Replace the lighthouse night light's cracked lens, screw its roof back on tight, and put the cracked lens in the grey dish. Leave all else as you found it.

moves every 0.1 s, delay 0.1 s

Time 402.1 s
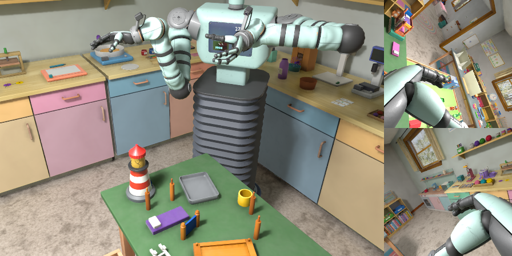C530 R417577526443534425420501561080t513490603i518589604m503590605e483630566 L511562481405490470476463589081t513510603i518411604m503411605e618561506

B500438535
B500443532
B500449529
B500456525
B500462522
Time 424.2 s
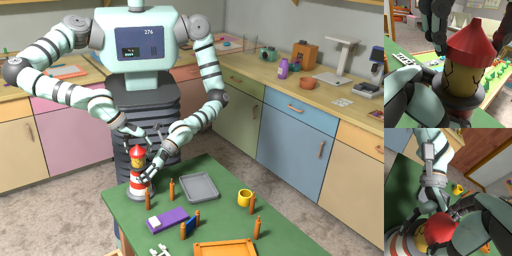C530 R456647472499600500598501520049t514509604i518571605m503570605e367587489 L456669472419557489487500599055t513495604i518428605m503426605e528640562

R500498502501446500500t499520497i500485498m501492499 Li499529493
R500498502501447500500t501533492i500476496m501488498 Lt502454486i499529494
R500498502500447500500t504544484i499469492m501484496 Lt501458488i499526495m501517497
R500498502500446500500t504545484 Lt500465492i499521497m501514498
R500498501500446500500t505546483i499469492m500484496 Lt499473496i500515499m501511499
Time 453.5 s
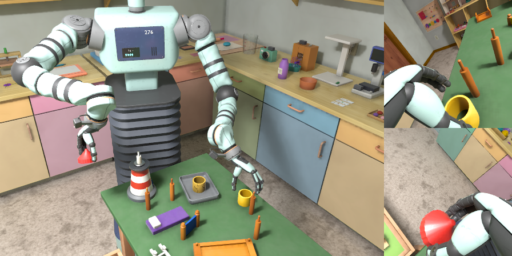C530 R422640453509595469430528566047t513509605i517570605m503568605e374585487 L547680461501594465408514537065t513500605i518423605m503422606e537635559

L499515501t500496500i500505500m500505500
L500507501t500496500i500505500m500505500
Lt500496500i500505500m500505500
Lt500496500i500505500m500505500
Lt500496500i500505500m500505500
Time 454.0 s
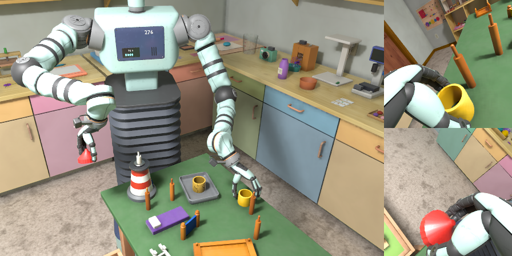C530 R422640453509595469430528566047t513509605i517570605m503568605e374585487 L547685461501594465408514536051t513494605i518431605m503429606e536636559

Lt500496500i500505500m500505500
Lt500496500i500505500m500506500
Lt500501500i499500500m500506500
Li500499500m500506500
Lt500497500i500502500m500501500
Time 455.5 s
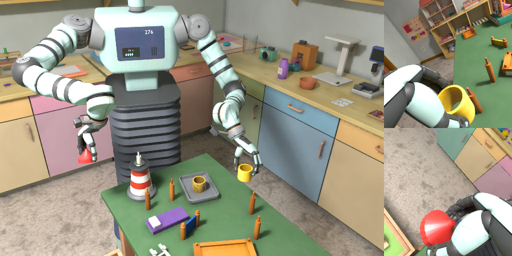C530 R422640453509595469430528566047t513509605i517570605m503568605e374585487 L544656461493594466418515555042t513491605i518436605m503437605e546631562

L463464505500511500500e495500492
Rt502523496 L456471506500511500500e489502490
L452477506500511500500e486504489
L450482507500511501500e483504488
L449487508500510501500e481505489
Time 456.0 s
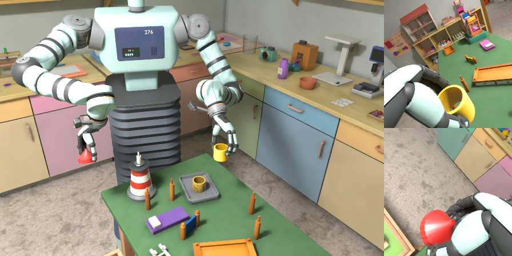C530 R422640453509595469430528566047t513509605i517570605m503568605e374585487 L519639465486594468433515572042t513491605i518436605m503437605e541632557

L448491507500511500500e480504489
L448494507500511500500e480504489
L448495508500511500500e479503489
L448496508500511500500e479503489
L448498507500511501500e479501489
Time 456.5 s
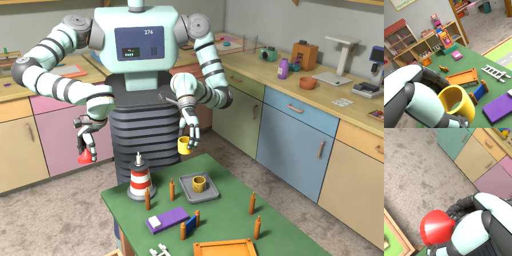C530 R422640453509595469430528566047t513509605i517570605m503568605e374585487 L490636468480594471449515585042t513491605i518436605m503437605e529635551

L448500507500511501500e479501490
L448500508500511501500e481498489
L452501507500510500500e490492484
L458501506500509500500e497487480
L467502505501508501500e500487482
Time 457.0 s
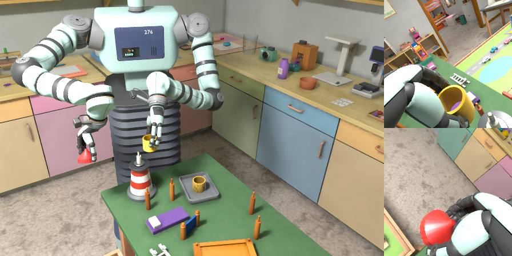C530 R422640453509595469430528566047t513509605i517570605m503568605e374585487 L463637472475594476466515593042t513491605i518436605m503437605e521632544

L477501505501506501500e498491488
L489499503
L497498502
hold
hold
hold
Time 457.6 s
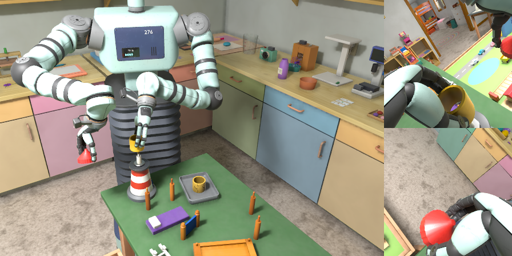C530 R422640453509595469430528566047t513509605i517570605m503568605e374585487 L456638473473594478471514595042t513491605i518436605m503437605e520630541

hold
L502509499
L503519498
L503522499501500500500
L501520500
L500517501e505500501
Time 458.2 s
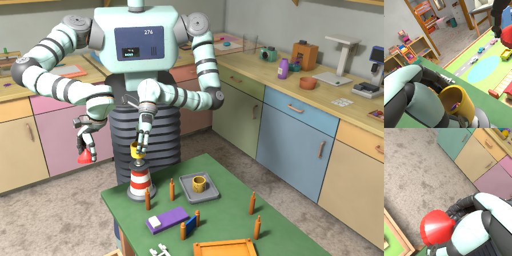C530 R422640453509595469430528566047t513509605i517570605m503568605e374585487 L457646472473594479471513595042t513491605i518436605m503437605e522631543

L500514501
L501511501
L501508501
L501504501
hold
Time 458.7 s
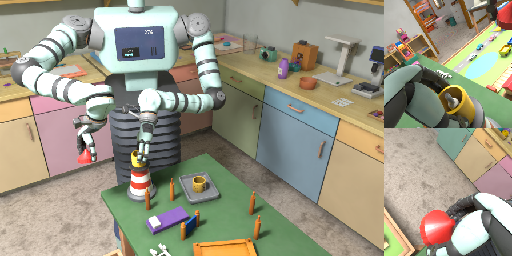C530 R422640453509595469430528566047t513509605i517570605m503568605e374585487 L457653472473594479471513595042t513491605i518436605m503437605e523631543

hold
Rt502534492i500477496m501490498 L500499501500502500500t500491499i500506499m500503499
Rt503545483i500469492m501486496 L500499501500503500500t499500500i500500501m500500501
Rt504546483i499468492 L500499501500503500500t500501500i500499500m500499500
Rm501485496 L501499501500503500500t500501500i500499500m500498500
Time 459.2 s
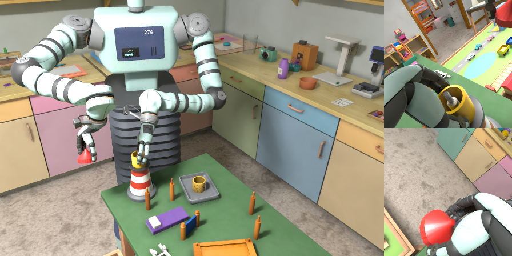C530 R422640453509595469430528566046t512510605i519570606m503567605e374585487 L457653471473594480473513596044t513492605i518435606m503436606e524631543

Rt505542485i498471493m501486496 L501499501500504500500t500502500i500498499m500498499
Rt504537489i499475495m501489497 L501499501500505500500t500502500i500497500m500497500
Rt503529493i499480497m501491498 L500498501500506500500t500507500i500490500m500489500
Rt502521496i498485498m501494499 L502498501500506501500t500511500i500486500m500485500
Rt502515498i498489499m500496499 L510498504500504504500t500511500i500486500m500485500
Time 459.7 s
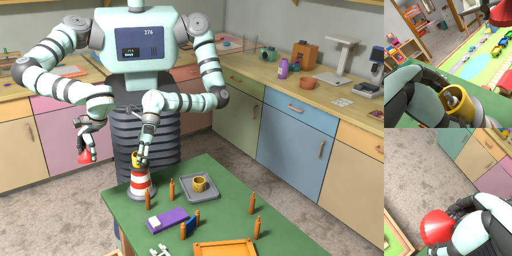C530 R422640453509595469430528566047t513510605i518571606m504568605e374585487 L457653471471594483482513598057t513498605i518428606m503428605e528629542

Rt502512499i499491500m500497500 L519497507500501507500t500505500e525497511
Rt502514498i499489499m500496499 L525498508500499511500e531497518
Rt502524496i499484498m501494499 L527500508500499515500
Rt503537490i499474495m501489497 L525507508500499517500
R502499502t504545484i500468492m501485496 L519515506499499518500
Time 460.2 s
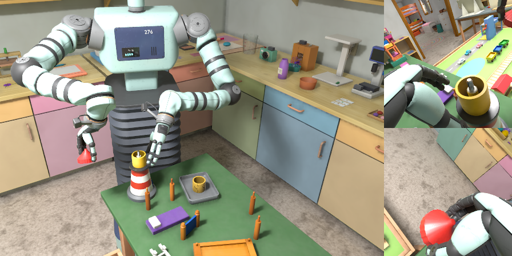C530 R422640453509595469430528566048t514509604i517571606m503568605e374585487 L467653474456588483481510598076t513505605i518416606m503417605e540628550

R512499507504500501500t504545483i500468491 L509521502499499518500
R524498514508500502500 L500524499500499517500
R535498519512500503500t503542485i499470493m501487497 L492521498500500517500
R542499522514500504500t502536489i499474495m501489497 L486517497499500516500
R543499523514500504500t501529493i498480497m501492498 L482513496499499513500
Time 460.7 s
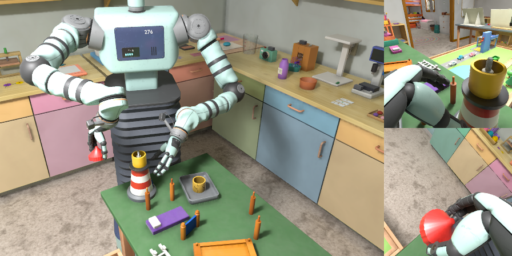C530 R432640458506598480430519569046t514510605i518571605m504567605e384582485 L469664475430569482478503598076t513505605i518416606m503416605e544632561

R540499522513500503500t501521496i498485498m500495499 L479508496500499510500
R534500520509500502500t501516498i498489499m500496500 L479505497
R529501518505500501500t501512499i499491500m500497500 L482503498500500502500
R522503514t501514498i499489499m501496499 L489501499
R515503510t501523496i499483498m501493498
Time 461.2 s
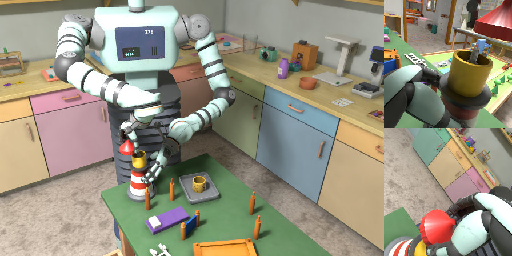C530 R453641471500600500429500571048t513509605i517571606m503568605e410581487 L458669472420557481477500597076t513505605i518416606m503416605e534637561

R507502505t503536490i499475495m501489497
R502500502t504545483i499468491m500485496
Rt504545483
Rt504545483
Rt503542485i501471493m501487497
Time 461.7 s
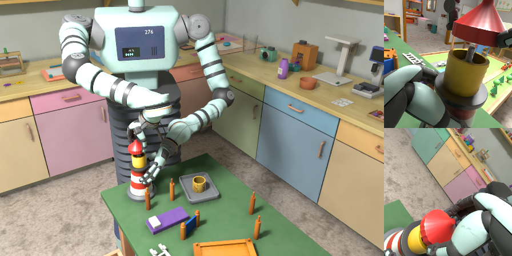C530 R457642472500600500429500571046t514510605i516571605m503567605e412581488 L458669472420557481477500597076t513505605i518416606m503416605e534637561

Rt502536489i501475495m501489497
R498498501t501528493i501480497m501492498
Rt500520497i500486499m501495500
Rt500515498i499489499m501497500
R499499501t500512499i499491500m501498500
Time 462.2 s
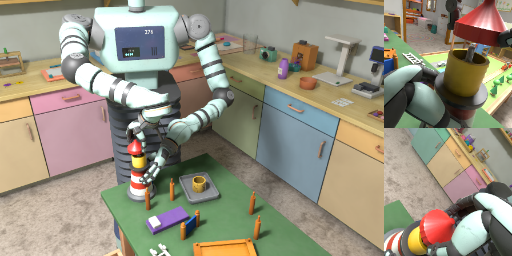C530 R456642472500600500429500571047t513509605i518571605m503568605e412581488 L458669472420557481477500597076t513505605i518416606m503416605e534637561

Rt501513499i499490499m501497499
Rt502522497i499484498m501494499
R501499502t503537490i499475495m500489497 Lt500495500i500505500m500505500
R503501505t505546483i499468492m500485496 L498499501t500490500i500511500m500511500
R503503505 Lt500490500i500511500m500512500
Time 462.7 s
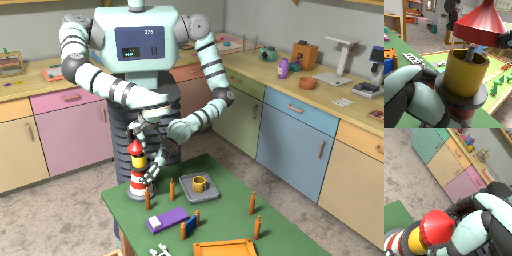C530 R456642472500600500429500571047t513509605i517570605m504568605e412582488 L458669472420557481477500597073t513504605i518418606m503417605e534637561

R501503503 L499498501t500491500i500509500m500507500
R500503501t504542485i500471493m501487497 Lt500502500i500499500m501500500
R499503501t502536489i500475495m501489498 Lt500485500i499508500m500506499
R499503501t501528493i500480497m502492498 Lt502467495i499520498m500512498
Rt500520496i500485498m502495499 Lt503454489i499528495m500516497
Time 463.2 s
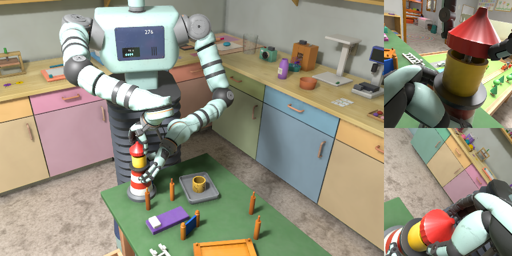C530 R457645473500600500429500571046t514510605i517571605m503567605e413584488 L458669472420557481477500597057t513496605i518427606m503425605e533638561

R499500501t500515498i500489499m501497499 Lm501516497
Rt500512499i500491500m501497500 Lt503456488i499529494m501518497
Rt500515498i500488499
Rt501524496i500483498m500493499
Rt503537490i499474495m500488497
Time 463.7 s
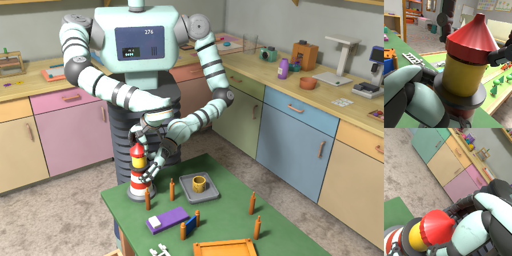C530 R457646473500600500429500571048t513509604i517571605m504568605e413584489 L458669472420557481477500597055t513495605i517428606m503426605e533638561

R499499501500501500500t505546483i499468492m500485496
R500500501500504500500i499468491
R500500501500508500500
R499500501500512500500t505541486i499472494m501488497
R499500501500519500500t504535490i499476496m501490498
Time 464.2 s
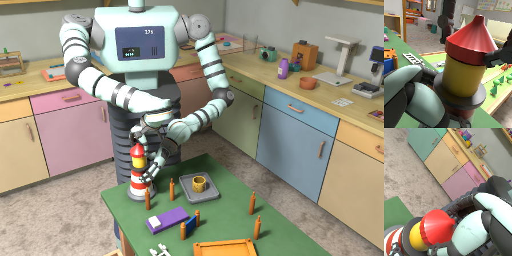C530 R458646473500600500434500575046t512510605i518570605m503567605e413585489 L458669472420557481477500597055t513495605i517428606m503426605e533638561

R499500500500531500500t504528494i499482497m501494498
R499500500500539500500t503520497i499487499m501497499
R499500501500541500500t503515498i499490499m500498499
R498500501500541499500t503512499i499493499m500499500
R498500501500541499500t504515498i499492499
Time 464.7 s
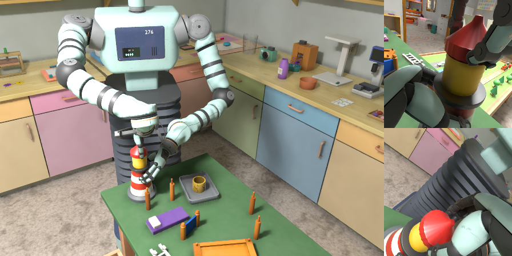C530 R458646472499600500493500600048t512507604i518570605m504567604e402586486 L458669472420557481477500597055t513494605i517427606m503425605e533637560

R498500500500542500500t505526496i499486499m500496500
R498500500500542500500t506540489i499477496m500490498 Lt503460490i500527495m500517497
R497500501500541499500t507547483i499470493m500487497e461501501 Lt503463491i500526495m500516497
R497500501500541499500i499470492 Lt503465492i499524496
R497500501500542500500t508545483m501488497 Lt502466493m500515498
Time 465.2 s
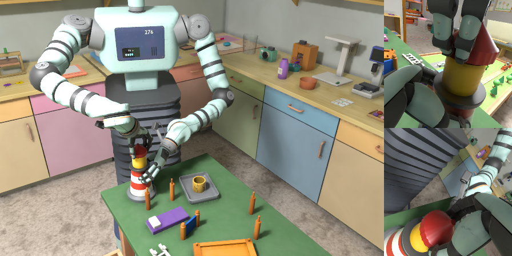C530 R458646471499600499559501581046t511509604i518569605m503566605e385587486 L458669472420557481477500597055t513494605i518427606m503425605e533637560

R498500502500541500500t508541487i499473494m501490498 Lt502470494i499522497
R498500502500541499500t508534491i499478496m501492498 Lt502473496i500519498m500514498
R497501502500542499500t507526495i499483498m501495499e477484503 Lt502476496i500518498m500513498
R497500503500541500500t507519498i498488499m501497500 Lt502467493i499524496m501516497
R497500504500541500500t506515499i498491500m501498500 Lt503460490i499529495m501519497
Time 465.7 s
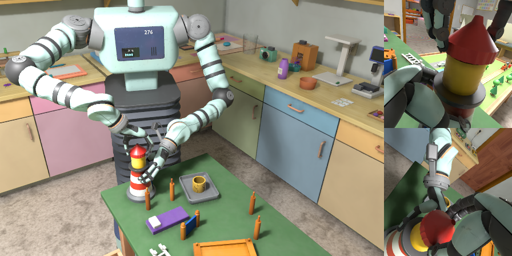C530 R456647470499600499600501508047t512509604i518570605m503567605e367579488 L457669472420557481477500597056t513494605i519426606m503424605e533638560

R498501505500541500500t505512499i499492500m501498500 Lt503458489i498530494
R499501506501540500500t504515498i500488499m501497499
R499501505500541499500t505526494i500481497m501493498 Lt504458488
R499501504499542500500t506539487i500471493m501487497 Li499530494
R500500504500541500500t506545483i500467492m501485497
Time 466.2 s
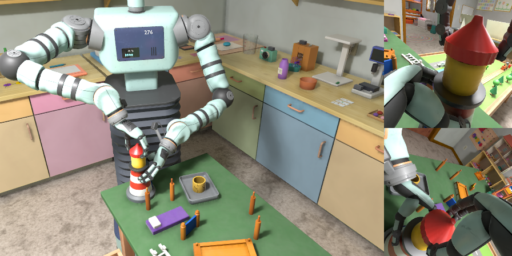C530 R455647471500600500577500437047t513510604i517571605m503568604e366583489 L457669472420557481477500597055t513494605i518427605m504425605e533638560

R501500505500541500500 Lt503460490i499529495
R502500505500541500500t506543484i499468492m501487497 Lt503463491i499527495m500517497
R502500505500541501500t506538487i498473494m501489497 L502499502t502469494i499522497m500515498
R502501505500541501500t506531492i498478496m501491498 Lt501474496i498519498m499513498
R503500504499541501500t505523496i499483498m501494499 Lt501477497i498517498m499512498
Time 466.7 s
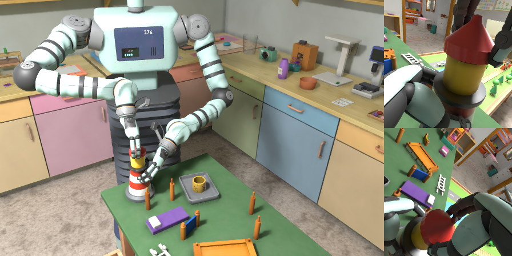C530 R454646472500600501511501401046t513511605i517571605m503567605e380589487 L457669472420557481477500597055t514494605i519427606m504425605e533638560

R503500503499532501500t504516498i500488499m501496500 Lt501475496i498518498
R503500502500516501500t504512499i500490500m501497500 Lt501469495i499522497m500514498
Rt503511499i500491500m501498500 Lt502459490i499528495m500517497
Rt504518498i499486499m501496500 Lt502457488i499529494
R501500501500500500500t505531493i499478496m501491498 Lm501517497
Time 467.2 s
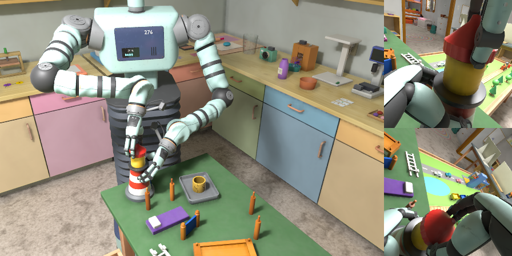C530 R454646473500600500474500403048t513509605i517571605m503568605e388588486 L457669472420557481478500597055t514495605i518428606m503426605e533638560

R502501501500498500500t502516498i500489499m500496499 Lt502456488
R503501501500496500500t500499500i500501500m500501500
R504500500500493500500t500499500i500502500m500502500
R506499499500489500500t500498500i500502500m500502500
R506499499500477500500t501498500i500502500m500502500
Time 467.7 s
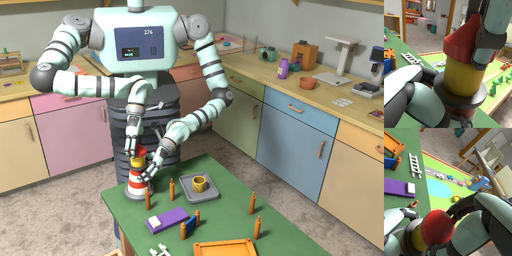C530 R455646473500600500480500402051t513507605i517572605m502569605e387589486 L456669472420557481477500597055t515495605i518429605m504427605e533638560

R504499500500461500500t501498500i500503500m501502500e469500504
R501498501500451500500t501494500i501505500m501507500e461494505
R500498502500447500500t499495500i501503500m501506500
R500499502500446499500t499497500i501501500 Lt501462492i499523497m500513498
R500499502501446499500t499500500 Lt500469495i499518498m500511499
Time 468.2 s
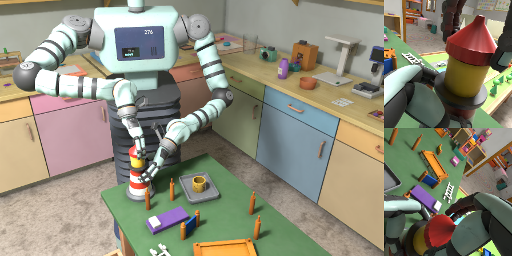C530 R457647472499600500550501413063t514501605i517577605m503576605e372588488 L457669472420557481477500597055t514495605i518429605m504427605e533638561

R500498502501448500500t499501500 Lt500466493i499520497m500512498
R500498501501452499500 Lt502457489i499526495m500516497
R500498499500455499500t500501500 Lt502456488i499527494
R501497499500454499500e508511499 Lt502455488
R501497501501451500500 Li498527494
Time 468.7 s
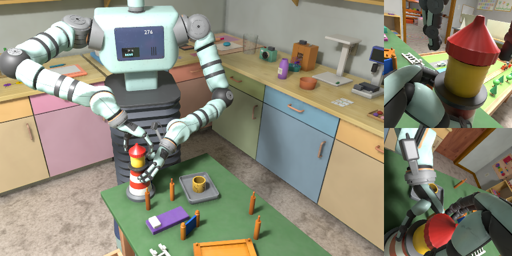C530 R456647472499600499600501498063t513501605i518577605m503577605e367580488 L457669472420557481477500597055t514495605i519429606m503427605e533638560

R500498502501448499500
R501498502500447499500
R501499502500446500500
R500499502500446501500
R500498501500446501500
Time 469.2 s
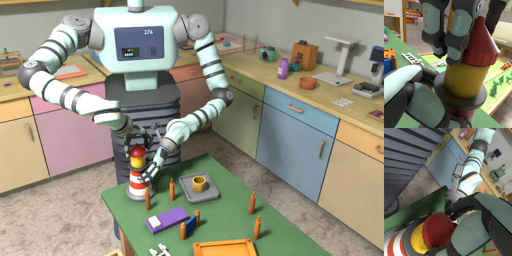C530 R456647473500600500556500583063t513502605i518577605m503577605e386588486 L457669472420557481477500597055t513496605i518429605m503427605e533638561

R500498501499447501500
R500499501499447501500e548492503
R500499500499446501500
R500498500498446501500
R499498500498450501500e526493505
